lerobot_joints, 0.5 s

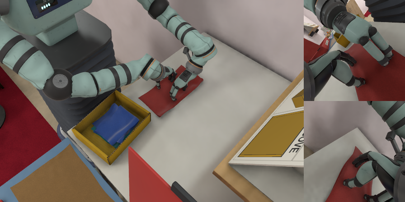R joints 59 2 -76 66 74 -47 2, 378 190 14, 0 3 -100, 13 99 3, 50, tips 12 8 104, 18 71 105, 4 70 105. L joints 29 27 -18 76 101 -101 -46, 454 186 13, 0 -1 -100, 6 100 -1, 50, tips 13 -8 104, 18 -70 105, 3 -70 105. Torso joints 313. Base. Camera 773 -317 780, -40 43 -81, 74 67 -1
{"right_j1.pos": 59.1, "right_j2.pos": 2.1, "right_j3.pos": -75.8, "right_j4.pos": 65.9, "right_j5.pos": 73.7, "right_j6.pos": -46.9, "right_j7.pos": 1.7, "right_grip.pos": 62, "right_thumb_x.pos": 12.5, "right_thumb_y.pos": 7.7, "right_thumb_z.pos": 104.3, "right_index_x.pos": 17.8, "right_index_y.pos": 70.8, "right_index_z.pos": 105.4, "right_middle_x.pos": 3.8, "right_middle_y.pos": 70.3, "right_middle_z.pos": 105.5, "left_j1.pos": 28.7, "left_j2.pos": 26.9, "left_j3.pos": -18.0, "left_j4.pos": 76.3, "left_j5.pos": 100.5, "left_j6.pos": -100.9, "left_j7.pos": -45.8, "left_grip.pos": 62, "left_thumb_x.pos": 12.5, "left_thumb_y.pos": -7.9, "left_thumb_z.pos": 104.3, "left_index_x.pos": 17.9, "left_index_y.pos": -70.5, "left_index_z.pos": 105.2, "left_middle_x.pos": 3.4, "left_middle_y.pos": -70.3, "left_middle_z.pos": 105.0, "t1.pos": 313.3, "forward.pos": 0.0, "left.pos": 0.0, "turn_left.pos": 0.0}

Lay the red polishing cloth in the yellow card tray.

{"right_j1.pos": 58.9, "right_j2.pos": 1.8, "right_j3.pos": -75.8, "right_j4.pos": 65.1, "right_j5.pos": 73.9, "right_j6.pos": -46.5, "right_j7.pos": 0.8, "right_grip.pos": 33, "right_thumb_x.pos": 12.5, "right_thumb_y.pos": 14.8, "right_thumb_z.pos": 104.4, "right_index_x.pos": 17.8, "right_index_y.pos": 62.4, "right_index_z.pos": 105.4, "right_middle_x.pos": 3.8, "right_middle_y.pos": 61.9, "right_middle_z.pos": 105.5, "left_j1.pos": 28.7, "left_j2.pos": 26.8, "left_j3.pos": -17.8, "left_j4.pos": 75.7, "left_j5.pos": 100.8, "left_j6.pos": -100.8, "left_j7.pos": -46.4, "left_grip.pos": 44, "left_thumb_x.pos": 12.4, "left_thumb_y.pos": -14.9, "left_thumb_z.pos": 104.4, "left_index_x.pos": 17.8, "left_index_y.pos": -62.2, "left_index_z.pos": 105.2, "left_middle_x.pos": 3.4, "left_middle_y.pos": -62.0, "left_middle_z.pos": 105.1, "t1.pos": 313.0, "forward.pos": 0.2, "left.pos": 0.0, "turn_left.pos": 0.0}
